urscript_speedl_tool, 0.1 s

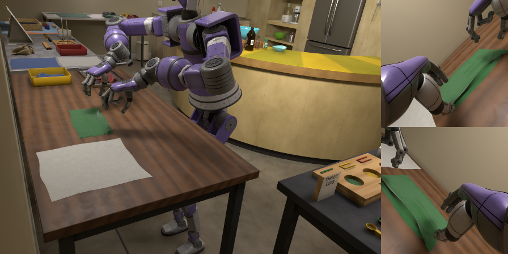R -381 443 1261, -18 97 -19, -60 -26 -76, 47, tips 15 16 124, 24 78 126, 7 78 126, -10 41 66. L -255 442 1101, -26 96 -6, 95 27 14, 48, tips 15 -16 124, 23 -79 126, 7 -79 125, -10 -40 66. Base. Camera 1409, 3 41 91, 100 -8 0

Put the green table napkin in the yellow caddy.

speedl(in_tool([-0.014, 0.059, 0.001, 0.15, 0.16, -0.58]), a=5) # right
rq_move(128) # right
set_thumb([0.000, 0.000, 0.000]) # right
set_index([0.000, 0.000, 0.000]) # right
set_middle([0.000, 0.000, 0.000]) # right
set_ring([0.000, 0.000, 0.000]) # right
speedl(in_tool([0.013, -0.023, -0.007, -0.16, 0.15, 0.52]), a=5) # left
rq_move(127) # left
set_thumb([0.000, 0.000, 0.000]) # left
set_index([0.000, 0.000, 0.000]) # left
set_middle([0.000, 0.000, 0.000]) # left
set_ring([0.000, 0.000, 0.000]) # left
set_base([0.000, 0.000, 0.00])
